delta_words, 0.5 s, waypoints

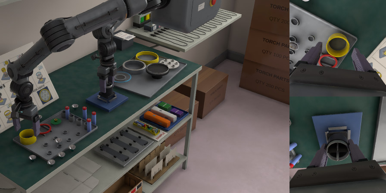R -141 1042 1764, -1 100 -1, 50 1 87, 57. L -450 1067 1429, 0 100 0, -94 0 34, 83. Base. Camera 1125, 2 53 85, 100 -4 0

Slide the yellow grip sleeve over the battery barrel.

R right 1 down 22 away 1 tipaway 0 close 8 L down 23 tipaway 0 close 4 B500500500
